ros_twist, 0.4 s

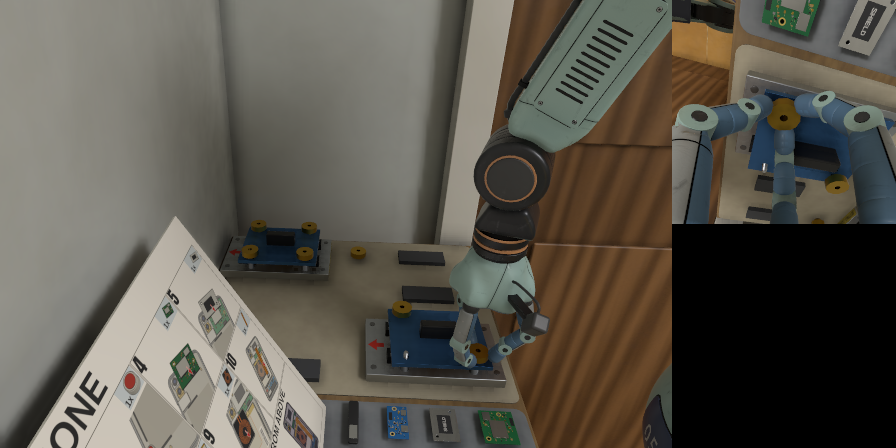R 286 -84 54, -1 0 -100, 97 -24 -1, 22, tips 0 -19 146, 16 9 146, -16 10 146. Base. Camera 448 419 519, 4 -86 -50, -100 -5 2

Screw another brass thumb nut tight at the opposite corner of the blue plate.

twist: {linear: {x: -0.001, y: 0.001, z: -0.001}, angular: {x: -0.02, y: 0.02, z: -2.21}}
gripper: {position: 0.007}
thumb: {thumb_x: 0.000, thumb_y: 0.000, thumb_z: 0.000}
index: {index_x: 0.000, index_y: 0.000, index_z: 0.000}
middle: {middle_x: 0.000, middle_y: 0.000, middle_z: 0.000}
cmd_vel: {linear: {x: 0.000, y: 0.000}, angular: {z: 0.000}}
